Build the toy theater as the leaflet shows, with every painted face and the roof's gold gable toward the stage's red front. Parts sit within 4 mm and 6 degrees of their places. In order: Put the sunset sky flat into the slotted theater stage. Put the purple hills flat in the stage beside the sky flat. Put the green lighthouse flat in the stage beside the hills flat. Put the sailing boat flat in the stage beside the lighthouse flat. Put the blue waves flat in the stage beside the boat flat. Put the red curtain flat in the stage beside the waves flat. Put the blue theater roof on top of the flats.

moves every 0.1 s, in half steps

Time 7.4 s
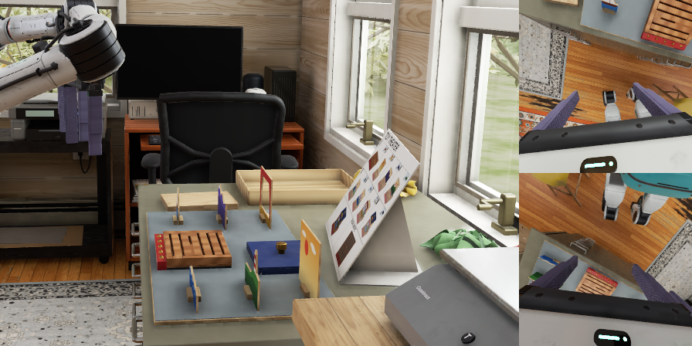C513 R416574634500600500447500585128e437519563 L396581703500600499553499415128e333524744

hold
B504500496
B515500485
B529499470
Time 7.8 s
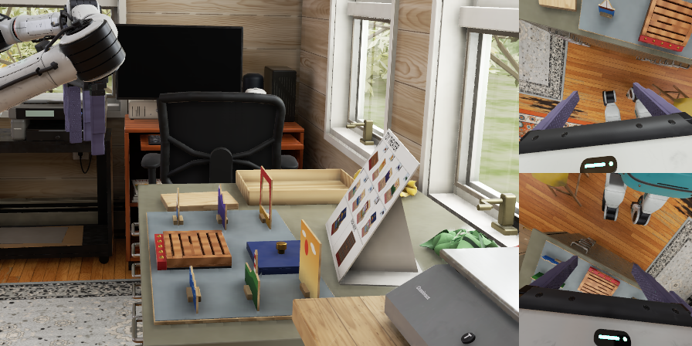C513 R420574634500600501450500587128e438519562 L401580703500600499550499414128e338524745

B542498457
R506502499 L506502499 B551498448
B556497442
B558497440
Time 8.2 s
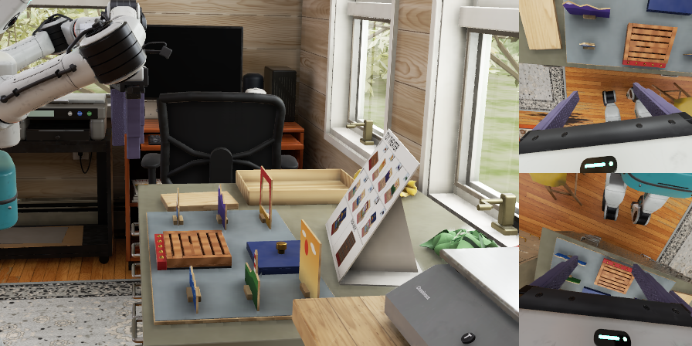C513 R439574629500600500463500593128e447519555 L430581700500600499538499407128e376524751

B556497442
B550498448
B540498458
B528499471
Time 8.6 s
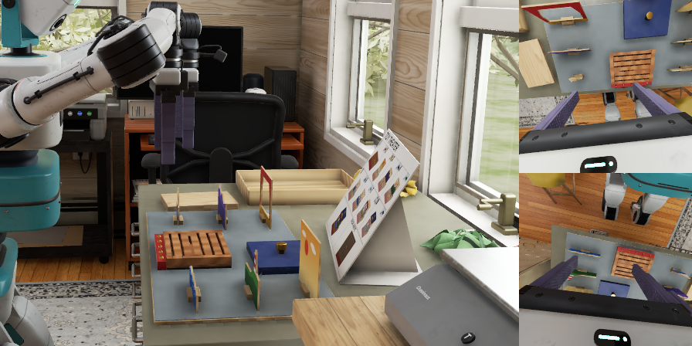C513 R461574620500600501479499598128e455519546 L465581691499600499521500402128e417524751

B514499485
R496498502 L496498502
hold
hold
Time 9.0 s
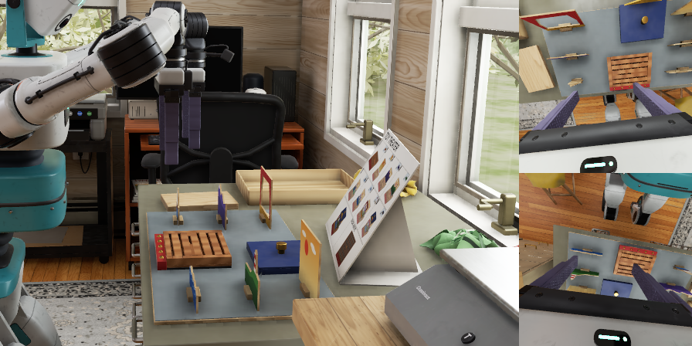C513 R461574619500600501481499598128e456519545 L466581690500600499520500402128e423524751

hold
hold
hold
R504502500500502500460 L501502503500498500460
R527512496500514500460 L508516517500486500460
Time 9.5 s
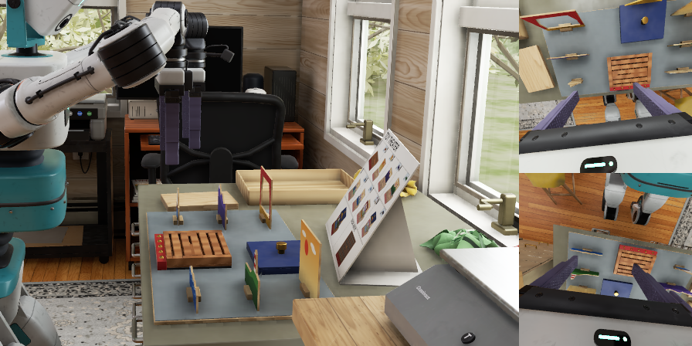C513 R462574619500600500481500598128e456519545 L467581690500600499520499402128e423524751

R553524491500528500460 L515532533500470500460
R579534488500544500460 L520544543500454500460
R591540487500556500460 L522548547500444500460
R592540485500564500460e510514506 L522546547500440500460
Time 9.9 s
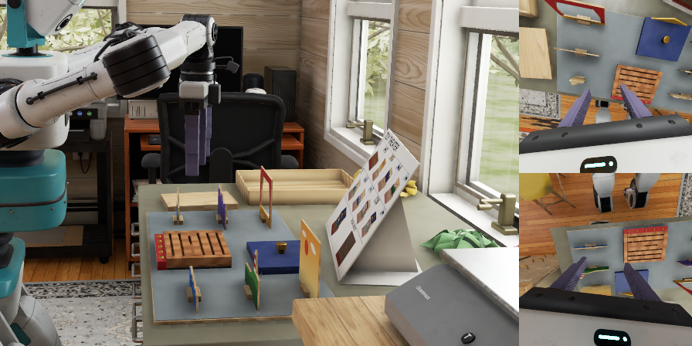C513 R475580617499600500507500600088e458524545 L470588698500600500546500411070e420528755

R591538487499568497460e510508511 L520544546500440500467
R587538487499568497460e512510515 L520542543500440500500
R586536488501568498466 L520540543501440498500
R586536488501568498500 L519540541501440498500
